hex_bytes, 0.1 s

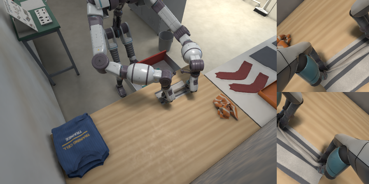R 202 1127 712, -24 91 34, 53 42 -74, 0, tips 20 36 153, 29 56 153, 5 57 152. L 387 1127 796, -15 91 39, -34 -42 85, 0, tips 21 -42 152, 30 -59 154, 6 -56 152. Base. Camera 1971, 0 83 56, 100 0 0

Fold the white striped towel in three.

7F58287F07E67F77F5D8D7F47528208078C48177F48A780F8017FB7FF818803801D747F38B182580674281B7FD74B811800800800
